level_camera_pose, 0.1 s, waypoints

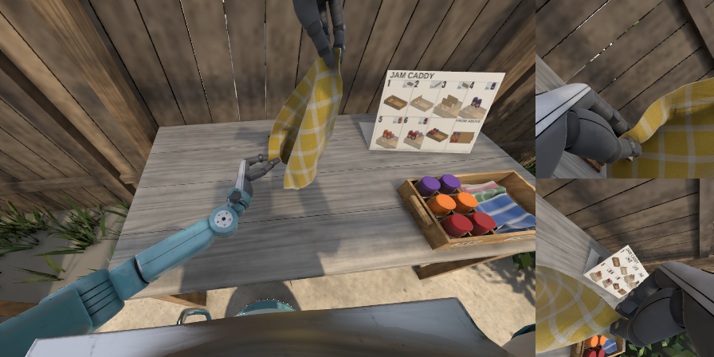R 103 131 348, 41 87 -27, 54 1 84, 0, tips 14 40 124, 21 49 125, 6 51 127. L 18 412 380, 89 -10 45, 45 -1 -89, 0, tips 16 -39 126, 22 -50 126, 7 -51 126. Base. Camera 1394, 0 80 60, 100 0 0
R526533337541587473554501584000t500500500i500500500m500500500 L504603345589490545545499411000t500500500i500500500m500500500 B500500500

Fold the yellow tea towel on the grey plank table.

R529537336538590479546501589000t505533483i496477488m499486492 L502602345596485522522500402000t504462480i496525487m498512493
